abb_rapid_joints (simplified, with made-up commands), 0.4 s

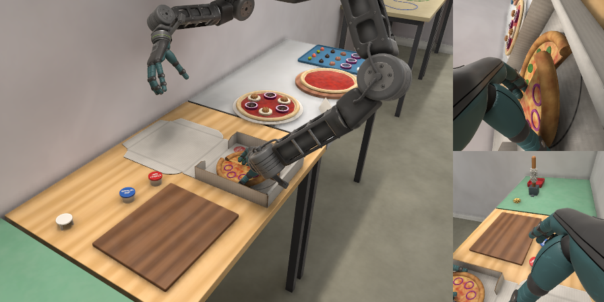R joints -36 13 1 134 51 -66 -8, 282 -123 276, -20 54 -82, 93 36 2, 96, tips 15 -12 123, 21 106 124, 4 106 125, -13 107 122. L joints 8 46 -70 85 -69 46 18, 200 127 34, 24 -54 -81, 81 57 -14, 85, tips 16 8 124, 21 -93 126, 4 -91 125, -12 -88 122. Torso joints 611. Base. Camera 870 926 811, -50 -66 -55, -80 60 0
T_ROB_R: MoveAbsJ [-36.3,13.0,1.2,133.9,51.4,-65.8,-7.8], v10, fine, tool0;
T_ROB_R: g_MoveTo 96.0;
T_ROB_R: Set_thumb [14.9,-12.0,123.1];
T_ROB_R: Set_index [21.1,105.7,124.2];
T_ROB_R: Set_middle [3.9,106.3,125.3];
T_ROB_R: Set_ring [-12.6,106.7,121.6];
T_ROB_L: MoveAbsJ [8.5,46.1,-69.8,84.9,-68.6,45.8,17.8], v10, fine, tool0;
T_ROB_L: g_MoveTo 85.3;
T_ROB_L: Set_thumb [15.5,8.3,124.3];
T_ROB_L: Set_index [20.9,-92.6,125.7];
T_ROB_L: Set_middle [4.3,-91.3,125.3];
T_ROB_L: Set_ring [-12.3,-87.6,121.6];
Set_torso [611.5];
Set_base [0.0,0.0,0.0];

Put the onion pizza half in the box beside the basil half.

T_ROB_L: MoveAbsJ [9.7,45.4,-70.4,83.5,-68.8,48.9,16.7], v20, fine, tool0;
T_ROB_L: g_MoveTo 69.3;
T_ROB_L: Set_thumb [15.1,-0.3,126.0];
T_ROB_L: Set_index [20.9,-85.2,125.7];
T_ROB_L: Set_middle [3.3,-86.5,125.4];
T_ROB_L: Set_ring [-12.3,-86.6,121.6];
